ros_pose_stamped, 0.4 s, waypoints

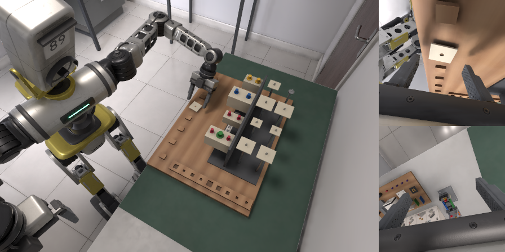R 420 -240 370, 0 0 -100, 0 100 0, 110. L 246 422 62, 5 -50 -86, 99 10 0, 73. Base. Camera 671 -102 877, -37 41 -83, 74 67 0
right_pose: {position: {x: 0.4201, y: -0.2399, z: 0.3698}, orientation: {x: -0.001, y: 1.000, z: 0.000, w: 0.000}}
right_gripper: {position: 0.1100}
left_pose: {position: {x: 0.2465, y: 0.4222, z: 0.0623}, orientation: {x: 0.646, y: 0.717, z: -0.173, w: 0.194}}
left_gripper: {position: 0.0732}
base: {forward: 0.0000, left: 0.0000, turn_left: 0.000}

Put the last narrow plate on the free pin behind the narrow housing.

right_pose: {position: {x: 0.4201, y: -0.2397, z: 0.3700}, orientation: {x: 0.000, y: 1.000, z: 0.000, w: 0.000}}
left_pose: {position: {x: 0.2447, y: 0.4220, z: 0.0558}, orientation: {x: 0.647, y: 0.718, z: -0.174, w: 0.192}}
base: {forward: -0.0001, left: 0.0000, turn_left: 0.000}
